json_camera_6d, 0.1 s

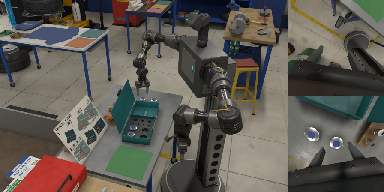R -11 -22 2337, 2 84 54, -94 20 -27, 72. L 205 326 1510, 2 84 55, 2 -55 84, 79. Base. Camera 2168, -2 -84 -54
{"right": {"position": [-0.011, -0.022, 2.337], "rotation": [0.336, 0.507, -0.794, -0.942, 0.198, -0.272], "gripper": 0.072}, "left": {"position": [0.205, 0.326, 1.510], "rotation": [-1.000, 0.003, 0.029, 0.023, -0.546, 0.838], "gripper": 0.079}, "base": [0.000, 0.000, 0.000]}

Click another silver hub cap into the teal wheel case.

{"right": {"position": [-0.014, -0.020, 2.350], "rotation": [0.326, 0.516, -0.792, -0.945, 0.192, -0.264], "gripper": 0.072}, "left": {"position": [0.205, 0.326, 1.509], "rotation": [-1.000, 0.003, 0.029, 0.023, -0.546, 0.838], "gripper": 0.079}, "base": [0.000, 0.000, 0.000]}
